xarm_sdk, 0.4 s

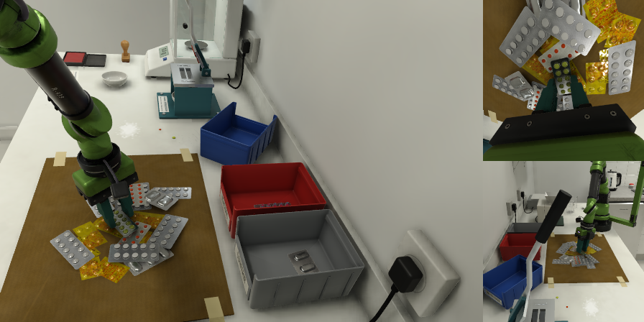R 365 127 23, 12 -7 -99, -97 20 -13, 29. Camera 27 -295 539, 73 37 -58, 52 -84 12
arm.set_servo_cartesian([364.9, 127.5, 22.6, -172.4, -2.6, -102.0])
arm.set_gripper_position(260)

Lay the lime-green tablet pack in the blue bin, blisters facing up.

arm.set_servo_cartesian([365.4, 127.0, 15.1, -172.4, -2.6, -102.0])
